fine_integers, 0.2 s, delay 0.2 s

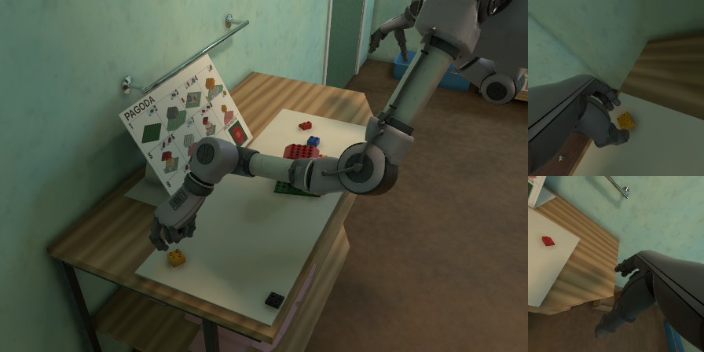R 401 -303 993, 1 -10 -100, 100 1 1, 96, tips 15 -12 123, 26 105 124, 5 106 125, -16 106 122, -40 102 103. L 421 610 832, 1 -1 -100, -31 -95 1, 47, tips 15 -16 124, 23 -78 126, 5 -78 125, -11 -40 66, -27 -38 60. Base. Camera -239 1089 1583, 52 -62 -59, -77 -64 0
40106,-30302,99261,21557,21776,-968,9600,1501,-1209,12305,2592,10547,12442,500,10636,12531,-1611,10622,12173,-3973,10204,10317,42062,61012,83219,30945,-4960,128,4707,1523,-1600,12421,2329,-7805,12558,500,-7810,12499,-1130,-4008,6617,-2702,-3752,5979,0,0,0

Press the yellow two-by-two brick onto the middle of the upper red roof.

40085,-30319,99254,21563,21785,-970,9600,1499,-1201,12307,2592,10539,12445,500,10631,12533,-1610,10615,12175,-3972,10200,10320,41988,61976,81551,31141,-3905,-28,4719,1544,-1578,12426,2340,-7818,12560,500,-7775,12511,-1132,-4009,6655,-2707,-3678,5965,0,5,1
